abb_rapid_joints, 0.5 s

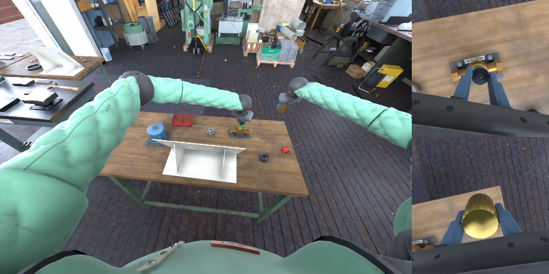R joints 63 59 -72 85 -120 68 -143, 901 -550 1026, 35 -13 -93, -16 -98 8, 53. L joints 84 1 -110 76 -110 53 51, 834 -273 973, 31 -20 -93, -56 -83 0, 28. Torso joints 880. Head -3 49. Camera 146 -12 1635, 65 -3 -76, -5 -100 0
T_ROB_R: MoveAbsJ [62.8,59.0,-72.0,84.8,-120.4,67.9,-143.0], vmax, fine, tool0;
T_ROB_R: g_MoveTo 52.6;
T_ROB_L: MoveAbsJ [83.8,1.0,-110.3,75.5,-109.9,53.5,51.2], vmax, fine, tool0;
T_ROB_L: g_MoveTo 28.3;
Set_torso [880.0];
Set_head [-2.6,48.7];

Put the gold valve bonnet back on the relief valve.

T_ROB_R: MoveAbsJ [62.8,59.0,-72.0,84.9,-120.4,68.0,-142.9], vmax, fine, tool0;
T_ROB_R: g_MoveTo 41.8;
T_ROB_L: MoveAbsJ [83.2,0.8,-110.5,75.0,-110.3,53.0,51.2], vmax, fine, tool0;
T_ROB_L: g_MoveTo 17.9;
